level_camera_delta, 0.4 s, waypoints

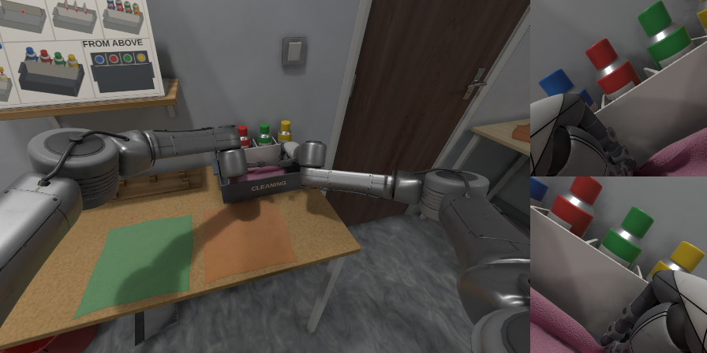R 73 502 718, -16 93 33, -23 -36 90, 0, tips 18 44 133, 26 53 136, 6 56 132, -12 51 132. L -113 492 673, -4 93 38, 28 37 -89, 0, tips 18 -46 132, 26 -53 135, 6 -57 132, -11 -51 132. Base. Head -15 38. Camera 545, 0 62 78, 100 0 0

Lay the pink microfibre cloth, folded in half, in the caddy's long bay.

R500505504501500500500t504532483i492477489m500496498r500501500 L499513501500500500500t503471484i493522488m500503498r500500500 B500500500
